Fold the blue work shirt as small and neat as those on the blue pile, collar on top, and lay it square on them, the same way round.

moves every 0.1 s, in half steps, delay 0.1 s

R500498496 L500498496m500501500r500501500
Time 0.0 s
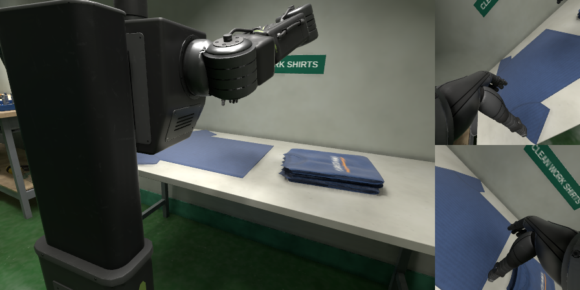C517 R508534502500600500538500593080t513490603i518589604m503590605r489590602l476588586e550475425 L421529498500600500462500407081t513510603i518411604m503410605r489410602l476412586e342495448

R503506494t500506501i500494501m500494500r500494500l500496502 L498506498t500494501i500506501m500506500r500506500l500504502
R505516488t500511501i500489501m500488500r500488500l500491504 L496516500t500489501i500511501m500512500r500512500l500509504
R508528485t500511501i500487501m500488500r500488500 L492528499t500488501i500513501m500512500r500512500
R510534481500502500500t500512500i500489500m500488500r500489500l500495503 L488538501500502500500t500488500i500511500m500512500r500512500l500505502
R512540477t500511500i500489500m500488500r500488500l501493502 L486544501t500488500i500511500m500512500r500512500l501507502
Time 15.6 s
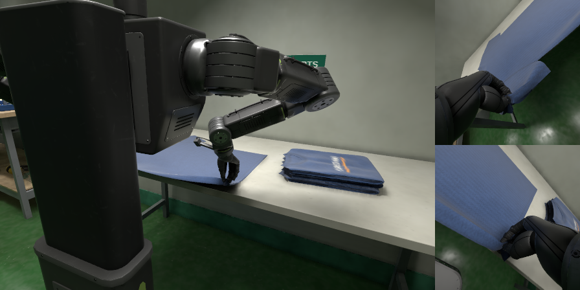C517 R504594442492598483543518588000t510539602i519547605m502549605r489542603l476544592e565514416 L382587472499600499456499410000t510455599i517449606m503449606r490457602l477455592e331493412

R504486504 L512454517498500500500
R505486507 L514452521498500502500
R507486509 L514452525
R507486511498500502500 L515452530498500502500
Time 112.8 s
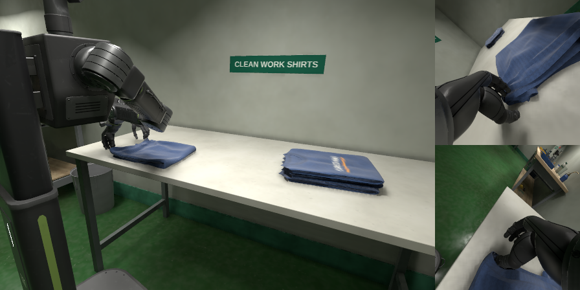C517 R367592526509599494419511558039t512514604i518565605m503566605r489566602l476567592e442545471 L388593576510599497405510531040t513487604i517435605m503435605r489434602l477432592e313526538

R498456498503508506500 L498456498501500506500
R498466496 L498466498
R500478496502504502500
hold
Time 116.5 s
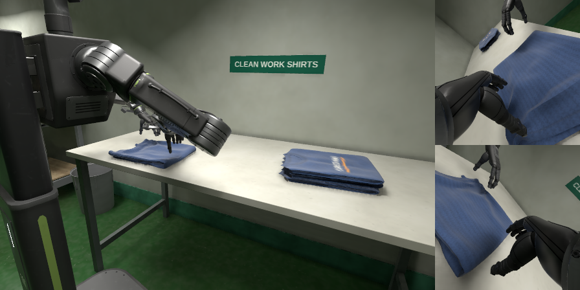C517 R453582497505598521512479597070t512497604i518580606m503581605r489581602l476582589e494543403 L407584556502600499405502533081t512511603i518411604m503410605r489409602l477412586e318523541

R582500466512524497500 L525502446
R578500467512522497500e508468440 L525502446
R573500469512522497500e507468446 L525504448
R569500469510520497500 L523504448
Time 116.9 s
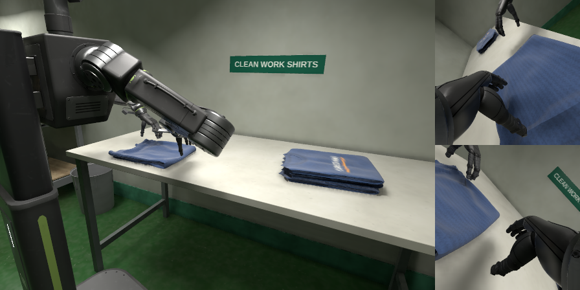C517 R467582492509596526525472593070t512497604i518580606m503581605r489581602l476582589e495538392 L411585548501600500405501533081t512511603i518411604m503410605r489409602l477412586e320525541

R565500470510520499500 L523504450
R563498472510518499500 L521504452
R559500474508518499500 L519504454
R554500477508516499500 L518504458500500502500
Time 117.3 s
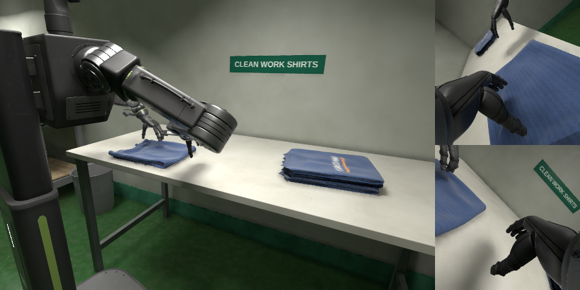C517 R478582488513594531534467588070t512497604i518580606m503581605r489581602l476582589e495534385 L415586540501600500405501533081t512511603i518411604m503410605r489409602l477412586e322526541

R548500479506516499500 L518504462
R542500480506514499500 L515504465
R529500487 L510502475
R515500491
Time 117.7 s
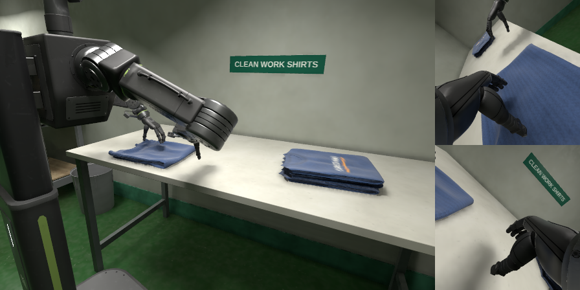C517 R486582484516593533542464583070t512497604i518580606m503581605r489581602l476582589e495531381 L418587534500600500405500533081t512511603i518411604m503410605r489409602l477412586e324528542

R504498496
hold
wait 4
R498498500
hold
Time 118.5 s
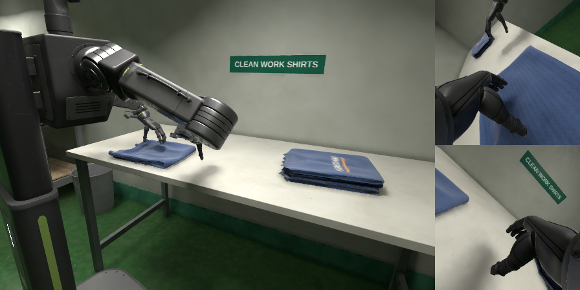C517 R487582484517593533542463583070t512497604i518580606m503581605r489581602l476582589e495531381 L418587533500600500405500533081t512511603i518411604m503410605r489409602l477412586e325528542

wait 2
R498500500
hold
L502500500 B499500501
L508500503500502500500 B497500502
L512498503 B495501504
L516498506 B494501505
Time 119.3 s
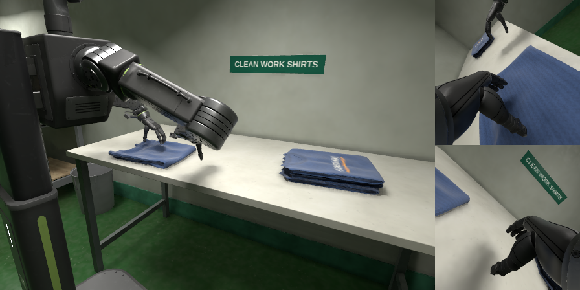C517 R486582484516593533542463583070t512497604i518580606m503581605r489581602l476582589e494531381 L418587533500600500405500533081t512511603i518411604m503410605r489409602l477412586e324528541

L519498508500502500500 B492501506
L525500510500504500500 B491500506
L531498511 B490501507
L535498511500504498500 B489501509
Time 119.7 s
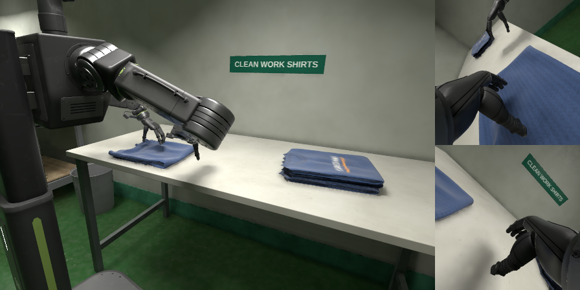C517 R482582483516593533540463584070t512497604i518580606m503581605r489581602l476582589e493531380 L418587533499600500405500532081t512511603i518411604m503410605r489409602l477412586e324529538

L539498514500506498500e541500508 B487501510
L539498516 B486501510
R498498498 L543498516502506500500 B485501511
L547500517502506500500 B484501512
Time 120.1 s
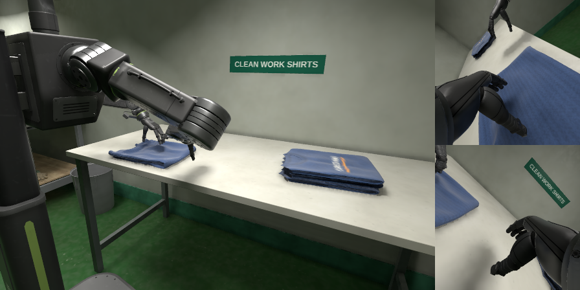C517 R477582482515593534538463585070t512497604i518580606m503581605r489581602l476582589e490531379 L417587532500600500405500532081t512511603i518411604m503410605r489409602l477412586e324529533

L550500519502506500500 B484502512
L552498519500506498500 B484502512
L552498521500506498500 B483501512
L552498519500506500500 B483501513
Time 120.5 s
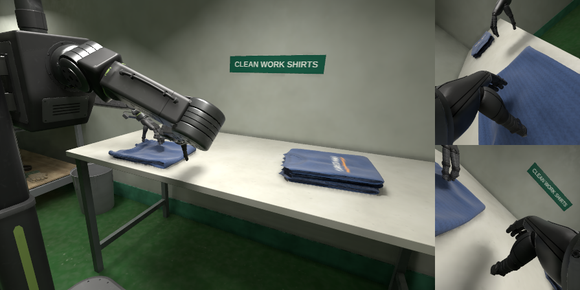C517 R470582481514593534535463586070t512497604i518580606m503581605r489581602l476582589e487531378 L417587532500600499405500532081t512511603i518411604m503410605r489409602l477412586e324531527

L553498517502506500500 B483502513
L552498519502506500500 B483502513
L552498521502506498500 B483501512
L550498519500506498500 B484501512
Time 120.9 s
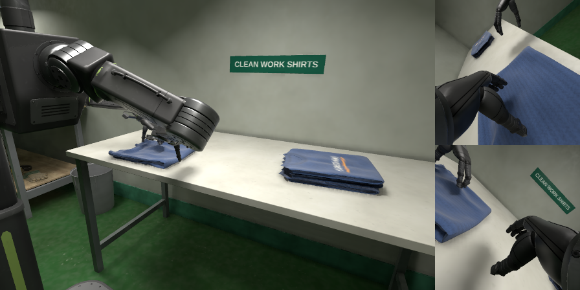C517 R462582478512593535531463588070t512497604i518580606m503581605r489581602l476582589e484531377 L417587532500600500405500532081t512511603i518411604m503410605r489409602l477412586e326531520

L551498517500506498500 B484501512
L548498519500506500500 B485501512
L545498516502506500500 B486501511
L541498516 B487502510
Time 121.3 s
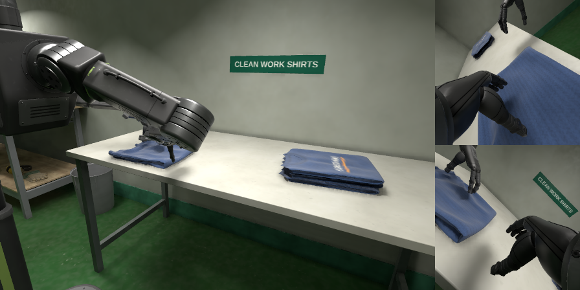C517 R457582477511593535529463588070t512497604i518580606m503581605r489581602l476582589e482531376 L417587532500600499405500532081t512511603i518411604m503410605r489409602l477412586e329532513

L539498516502504498500 B488501509
L533498513502504498500 B489501508
L531498511 B490501507
L527498509500504500500 B491501506
